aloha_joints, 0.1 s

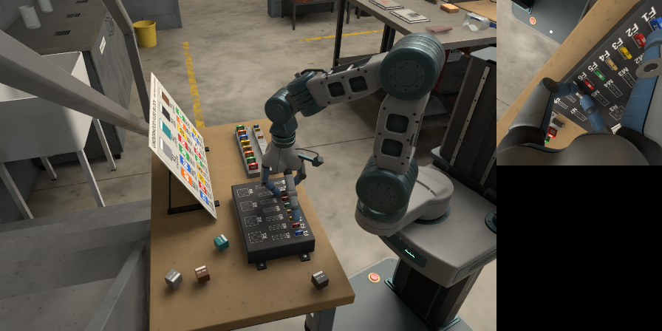R joints -6 64 -7 133 0 54 -42, 361 -202 67, 0 0 -100, 96 -28 0, 12, tips 0 -16 156, 125 0 137, 0 15 156, -126 0 136. Torso joints 552. Base. Camera 760 437 745, -33 -71 -62, -89 46 -5
[-0.100, 1.112, -0.116, 2.318, 0.001, 0.939, -0.734, 0.08, 0.000, -0.016, 0.156, 0.125, 0.000, 0.137, 0.000, 0.015, 0.156, -0.126, 0.000, 0.136, 0.552, 0.000, 0.000, 0.000]

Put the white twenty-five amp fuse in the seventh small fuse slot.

[-0.101, 1.111, -0.100, 2.332, 0.001, 0.912, -0.731, 0.00, 0.000, 0.004, 0.145, 0.126, 0.000, 0.136, 0.000, -0.018, 0.133, -0.126, 0.000, 0.136, 0.551, 0.000, 0.000, 0.000]
